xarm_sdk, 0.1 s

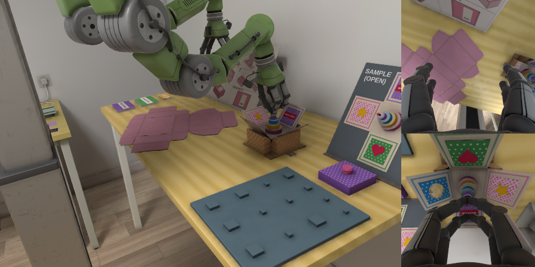R 595 -38 134, 26 0 -97, 1 100 0, 1, tips 18 -9 147, 18 7 147, -18 8 146, -18 -5 146. L 575 272 249, 0 0 -100, 31 -95 0, 126, tips 18 74 147, 18 -74 147, -18 -74 147, -18 74 147. Base. Camera -49 -779 476, 40 83 -39, 87 -48 -10
right.set_servo_cartesian([594.6, -37.6, 134.3, 179.9, 15.1, 179.1])
right.set_gripper_position(5)
right.move_thumb(18.4, -9.3, 146.9)
right.move_index(18.4, 7.3, 146.8)
right.move_middle(-18.4, 7.7, 146.4)
right.move_ring(-18.4, -5.0, 146.3)
left.set_servo_cartesian([575.3, 272.5, 249.1, -179.9, -0.1, 17.9])
left.set_gripper_position(850)
left.move_thumb(18.4, 74.0, 146.6)
left.move_index(18.4, -74.1, 146.5)
left.move_middle(-18.4, -74.1, 146.5)
left.move_ring(-18.4, 74.1, 146.5)
base.move(0.0, 0.0, 0.0)

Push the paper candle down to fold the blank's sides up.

right.set_servo_cartesian([595.4, -37.9, 126.9, 179.9, 15.1, 179.2])
right.set_gripper_position(0)
right.move_thumb(18.4, -5.4, 145.5)
right.move_index(18.4, 1.3, 144.5)
right.move_middle(-18.4, 3.4, 144.9)
right.move_ring(-18.4, 0.3, 144.1)
left.set_servo_cartesian([575.2, 272.5, 249.2, -179.9, -0.1, 17.9])
